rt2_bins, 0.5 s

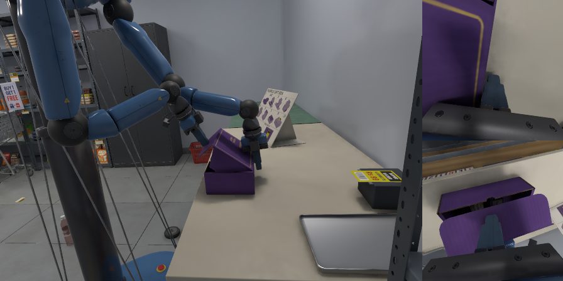R 384 25 963, 43 20 -88, 2 97 23, 0. L 583 40 845, 13 -1 -99, 98 -13 13, 0. Base. Camera 469 -842 1222, -7 96 -28, 99 4 -9

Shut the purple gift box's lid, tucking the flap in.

0 138 126 104 129 136 129 255 129 128 120 128 128 128 255 128 128 128
